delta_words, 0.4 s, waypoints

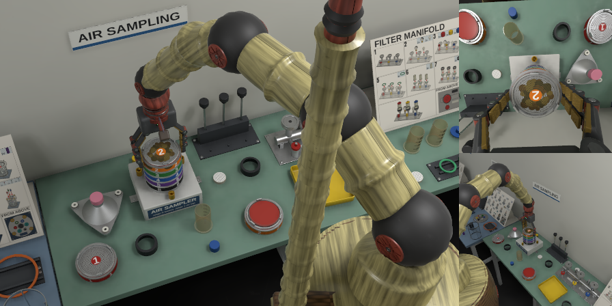R -177 1332 1055, 0 100 0, -94 0 -35, 106. Base. Camera 1500, 0 78 62, 100 -1 0

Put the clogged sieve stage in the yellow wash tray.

R right 6 up 43 near 1 ccw 1 close 10 B500500500
